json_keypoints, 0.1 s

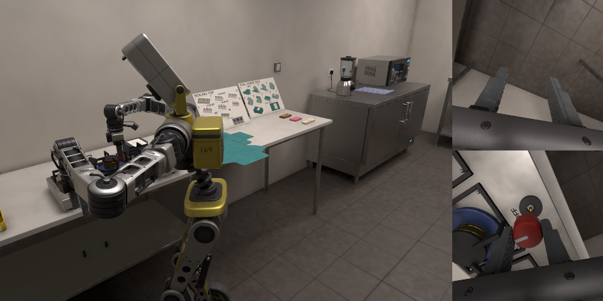R 353 -137 161, 0 0 -100, -44 90 -1, 35. L 331 301 162, 0 0 -100, -82 57 0, 50. Base. Camera -182 1157 702, 4 -93 -37, -100 -3 -3
{"right": {"points": [352.5, -136.6, 281.2, 364.7, -161.8, 161.3, 340.8, -112.7, 161.0]}, "left": {"points": [330.8, 300.9, 281.8, 302.0, 321.0, 161.8, 359.7, 281.3, 161.8]}, "base": [0.0, 0.0, 0.000]}

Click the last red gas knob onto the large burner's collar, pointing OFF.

{"right": {"points": [350.6, -132.6, 272.3, 355.7, -140.9, 152.3, 345.9, -123.5, 152.4]}, "left": {"points": [330.8, 300.8, 281.9, 302.0, 320.8, 161.9, 359.7, 281.1, 161.9]}, "base": [-0.1, 0.0, 0.000]}
